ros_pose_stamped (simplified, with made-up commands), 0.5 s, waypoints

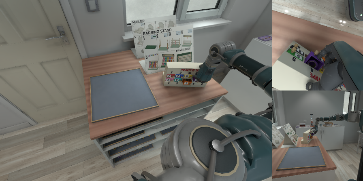R 166 -737 955, 48 -63 -61, -37 49 -79, 44, tips 15 6 124, 16 87 126, 6 44 74, -10 40 66, -22 39 60. Base. Head -50 48. Camera 99 -64 1421, 43 -51 -74, -77 -64 0
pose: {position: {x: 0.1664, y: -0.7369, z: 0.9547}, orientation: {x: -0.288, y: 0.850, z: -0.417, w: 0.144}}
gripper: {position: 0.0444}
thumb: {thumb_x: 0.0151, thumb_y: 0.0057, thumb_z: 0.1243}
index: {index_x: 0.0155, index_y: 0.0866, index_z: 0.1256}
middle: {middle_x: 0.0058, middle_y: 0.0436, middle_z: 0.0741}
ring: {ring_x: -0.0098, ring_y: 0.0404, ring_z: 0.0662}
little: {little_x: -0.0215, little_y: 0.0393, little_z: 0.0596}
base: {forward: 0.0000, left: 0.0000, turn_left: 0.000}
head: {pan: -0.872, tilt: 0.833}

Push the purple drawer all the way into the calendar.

pose: {position: {x: 0.1655, y: -0.7388, z: 0.9674}, orientation: {x: -0.301, y: 0.894, z: -0.316, w: 0.105}}
gripper: {position: 0.0234}
thumb: {thumb_x: 0.0170, thumb_y: 0.0251, thumb_z: 0.1232}
index: {index_x: 0.0157, index_y: 0.0836, index_z: 0.1256}
middle: {middle_x: 0.0058, middle_y: 0.0436, middle_z: 0.0742}
ring: {ring_x: -0.0098, ring_y: 0.0405, ring_z: 0.0662}
little: {little_x: -0.0213, little_y: 0.0394, little_z: 0.0596}
base: {forward: 0.0001, left: -0.0001, turn_left: 0.000}
